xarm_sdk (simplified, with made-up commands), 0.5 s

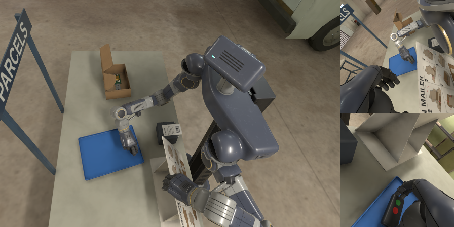R 386 -58 32, 0 0 -100, -38 93 0, 67, tips 15 6 125, 24 87 125, 6 87 125, -10 40 58, -21 40 53. L 240 303 378, 0 0 -100, -50 86 0, 61, tips 15 -9 124, 21 -85 125, 4 -85 125, -13 -85 122, -27 -87 109. Base. Camera 418 474 1117, -22 -55 -80, -97 18 15
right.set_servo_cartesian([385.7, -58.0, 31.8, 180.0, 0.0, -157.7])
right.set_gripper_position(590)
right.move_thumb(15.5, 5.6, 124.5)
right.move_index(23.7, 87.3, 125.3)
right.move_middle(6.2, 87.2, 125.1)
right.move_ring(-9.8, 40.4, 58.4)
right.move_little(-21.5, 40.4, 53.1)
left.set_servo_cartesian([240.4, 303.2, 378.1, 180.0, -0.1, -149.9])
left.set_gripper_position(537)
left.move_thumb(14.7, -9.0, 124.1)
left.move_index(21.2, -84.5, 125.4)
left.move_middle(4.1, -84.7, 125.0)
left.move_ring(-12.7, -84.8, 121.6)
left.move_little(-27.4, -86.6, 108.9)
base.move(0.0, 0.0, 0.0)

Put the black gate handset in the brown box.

right.set_servo_cartesian([385.4, -58.7, 42.9, 180.0, 0.0, -157.7])
right.set_gripper_position(460)
right.move_thumb(16.3, 28.3, 122.6)
right.move_index(22.6, 75.5, 124.4)
right.move_middle(5.5, 75.5, 123.2)
right.move_ring(-9.8, 41.4, 56.4)
right.move_little(-21.5, 41.4, 51.1)
left.set_servo_cartesian([240.5, 303.1, 378.1, 179.9, 0.0, -149.9])
left.set_gripper_position(538)
left.move_thumb(14.8, -8.8, 124.2)
left.move_index(21.2, -84.4, 125.3)
left.move_middle(4.2, -84.6, 125.0)
left.move_ring(-12.7, -84.6, 121.6)
left.move_little(-27.7, -87.4, 109.0)
